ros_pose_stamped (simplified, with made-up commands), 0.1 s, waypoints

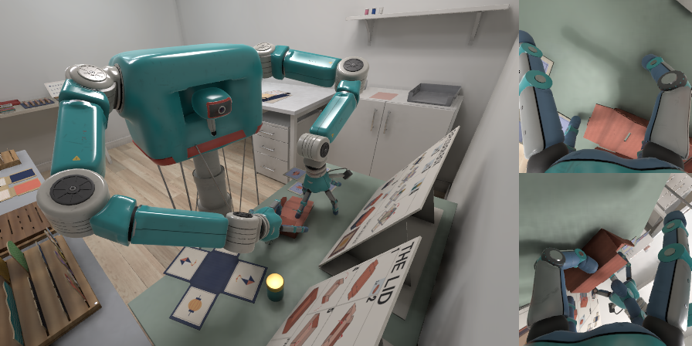R 393 -1 42, -30 78 -55, -19 52 84, 28, tips 0 -22 108, 86 0 117, 0 20 108, -81 0 120. L 403 178 16, 3 21 -98, 100 -9 1, 114, tips 0 64 123, 95 0 110, 0 -64 123, -96 0 109. Base. Camera 760 -350 508, -67 53 -52, 65 76 -5
right_pose: {position: {x: 0.3926, y: -0.0008, z: 0.0416}, orientation: {x: 0.157, y: -0.866, z: -0.466, w: 0.088}}
right_gripper: {position: 0.0276}
right_thumb: {thumb_x: 0.0000, thumb_y: -0.0215, thumb_z: 0.1077}
right_index: {index_x: 0.0858, index_y: 0.0000, index_z: 0.1165}
right_middle: {middle_x: 0.0000, middle_y: 0.0195, middle_z: 0.1079}
right_ring: {ring_x: -0.0808, ring_y: 0.0000, ring_z: 0.1197}
left_pose: {position: {x: 0.4034, y: 0.1776, z: 0.0159}, orientation: {x: -0.735, y: -0.670, z: -0.082, w: 0.065}}
left_gripper: {position: 0.1138}
left_thumb: {thumb_x: 0.0000, thumb_y: 0.0636, thumb_z: 0.1228}
left_index: {index_x: 0.0946, index_y: 0.0000, index_z: 0.1100}
left_middle: {middle_x: 0.0000, middle_y: -0.0635, middle_z: 0.1231}
left_ring: {ring_x: -0.0962, ring_y: 0.0000, ring_z: 0.1086}
base: {forward: 0.0000, left: 0.0000, turn_left: 0.000}

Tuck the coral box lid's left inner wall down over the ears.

right_pose: {position: {x: 0.3934, y: -0.0004, z: 0.0387}, orientation: {x: 0.157, y: -0.865, z: -0.469, w: 0.088}}
right_gripper: {position: 0.0250}
right_thumb: {thumb_x: 0.0000, thumb_y: -0.0204, thumb_z: 0.1093}
right_index: {index_x: 0.0802, index_y: 0.0000, index_z: 0.1196}
right_middle: {middle_x: 0.0000, middle_y: 0.0166, middle_z: 0.1079}
right_ring: {ring_x: -0.0811, ring_y: 0.0000, ring_z: 0.1187}
left_pose: {position: {x: 0.4015, y: 0.1804, z: 0.0074}, orientation: {x: -0.735, y: -0.665, z: -0.100, w: 0.087}}
left_gripper: {position: 0.1135}
left_thumb: {thumb_x: 0.0000, thumb_y: 0.0635, thumb_z: 0.1229}
left_index: {index_x: 0.0964, index_y: 0.0000, index_z: 0.1081}
left_middle: {middle_x: 0.0000, middle_y: -0.0639, middle_z: 0.1225}
left_ring: {ring_x: -0.0838, ring_y: 0.0000, ring_z: 0.1180}
base: {forward: 0.0002, left: 0.0001, turn_left: -0.001}
